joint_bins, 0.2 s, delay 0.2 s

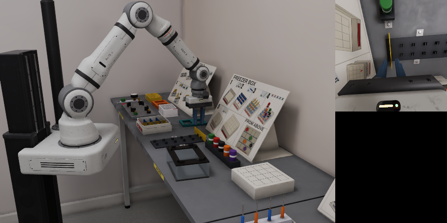R joints -32 36 103 1 42 97, 511 288 927, -1 0 -100, -90 -43 1, 22. Torso joints 530. Base. Camera 554 -1178 1410, -12 95 -28, 99 12 -3

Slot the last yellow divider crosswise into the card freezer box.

128 128 128 128 127 128 51 128 128 128 128
